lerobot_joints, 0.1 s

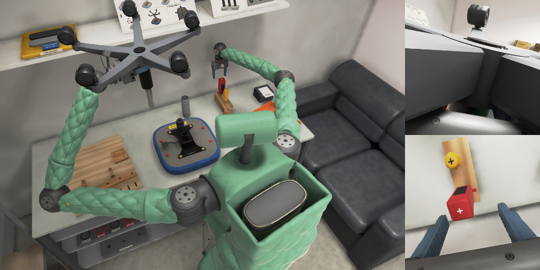R joints 87 48 -87 64 -92 90 -153, 964 -509 1045, 0 0 -100, 17 98 0, 75. L joints 81 54 -32 121 142 -44 -18, 530 143 1633, -4 -100 7, -100 4 0, 49. Torso joints 729. Base. Camera -407 455 2251, 58 -34 -74, -53 -85 -3
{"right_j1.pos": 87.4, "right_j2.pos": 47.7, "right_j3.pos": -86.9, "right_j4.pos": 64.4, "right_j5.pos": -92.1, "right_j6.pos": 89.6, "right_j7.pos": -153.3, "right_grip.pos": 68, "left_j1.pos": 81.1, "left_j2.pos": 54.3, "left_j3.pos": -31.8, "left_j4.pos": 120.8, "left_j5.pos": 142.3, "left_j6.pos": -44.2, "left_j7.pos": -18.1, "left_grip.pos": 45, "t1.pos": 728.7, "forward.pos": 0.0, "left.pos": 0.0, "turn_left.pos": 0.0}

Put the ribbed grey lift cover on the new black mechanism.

{"right_j1.pos": 87.4, "right_j2.pos": 45.2, "right_j3.pos": -86.7, "right_j4.pos": 66.2, "right_j5.pos": -92.3, "right_j6.pos": 90.0, "right_j7.pos": -149.1, "right_grip.pos": 73, "left_j1.pos": 81.6, "left_j2.pos": 54.2, "left_j3.pos": -32.0, "left_j4.pos": 120.4, "left_j5.pos": 142.2, "left_j6.pos": -44.5, "left_j7.pos": -17.9, "left_grip.pos": 36, "t1.pos": 729.5, "forward.pos": 0.0, "left.pos": 0.0, "turn_left.pos": 0.0}
